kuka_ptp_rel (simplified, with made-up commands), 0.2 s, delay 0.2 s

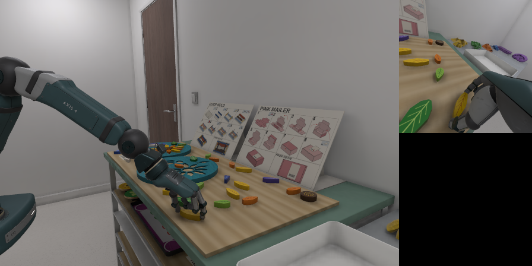R joints 19 24 102 15 29, 651 -171 32, 20 24 -95, 74 -67 -1, 43, tips 15 6 124, 15 83 125, 6 44 71. Torso joints 482. Base. Camera 548 -818 362, 20 96 -17, 98 -21 -3

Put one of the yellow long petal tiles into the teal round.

PTP_REL {A1 0.39, A2 -1.01, A3 4.18, A4 -6.84, A5 9.35}
GRIP(27.8)
SET_middle({middle_x -0.2, middle_y 0.1, middle_z -1.3})
